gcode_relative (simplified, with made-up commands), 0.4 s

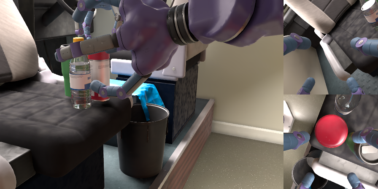R 737 9 605, -6 24 -97, 87 -46 -17, 114, tips 0 -67 179, 67 0 179, 0 66 179, -66 0 179. L 587 388 630, 93 -23 -29, -25 -97 -2, 109, tips 0 65 179, 65 0 179, 0 -64 179, -65 0 179. Camera 340 872 713, 27 -91 -30, -96 -29 1

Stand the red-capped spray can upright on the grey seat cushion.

T1 G91 G1 X2.0 Y-44.5 Z17.0 A2.2 B0.2 C-6.9 S113.8
T2 G91 G1 X0.0 Y0.0 Z0.0 A0.0 B0.0 C0.0 S109.6
